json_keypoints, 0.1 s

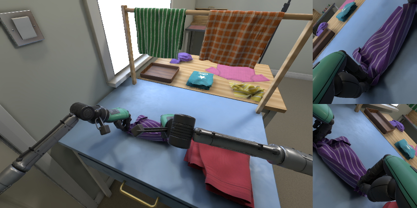R 477 16 854, 10 6 -99, 99 12 10, 0, tips 15 47 123, 22 50 126, 5 49 126, -13 47 122, -28 49 109. L 545 191 796, 9 -7 -99, -74 66 -12, 0, tips 11 -41 125, 20 -48 125, 4 -51 126, -12 -47 122, -27 -49 109. Base. Head 6 32. Camera 155 9 1282, 76 8 -64, 10 -100 -1
{"right": {"points": [465.3, 8.0, 973.0, 467.1, 14.3, 852.8, 486.8, 16.8, 854.9], "thumb": [15.5, 46.6, 122.7], "index": [22.5, 50.2, 125.7], "middle": [4.7, 48.6, 126.4], "ring": [-12.6, 47.2, 121.8], "little": [-27.6, 49.2, 109.2]}, "left": {"points": [533.2, 200.1, 915.2, 537.2, 197.8, 794.8, 552.0, 184.6, 797.2], "thumb": [11.3, -41.4, 124.6], "index": [19.8, -48.0, 124.8], "middle": [3.9, -50.8, 126.0], "ring": [-12.4, -47.2, 121.9], "little": [-27.1, -48.9, 109.3]}, "base": [0.0, 0.0, 0.000], "head": [0.100, 0.551]}

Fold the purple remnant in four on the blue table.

{"right": {"points": [465.7, 8.1, 972.9, 467.4, 14.5, 852.6, 487.1, 16.9, 854.7], "thumb": [20.4, 80.8, 100.9], "index": [18.2, 25.5, 113.0], "middle": [4.9, 35.1, 118.4], "ring": [-12.6, 47.9, 121.8], "little": [-27.6, 49.4, 109.1]}, "left": {"points": [533.7, 200.2, 918.3, 537.4, 197.8, 798.0, 552.2, 184.6, 800.3], "thumb": [17.0, -60.0, 117.5], "index": [19.4, -38.7, 120.9], "middle": [4.4, -44.3, 122.9], "ring": [-12.3, -47.8, 121.9], "little": [-27.5, -49.6, 109.2]}, "head": [0.098, 0.551]}
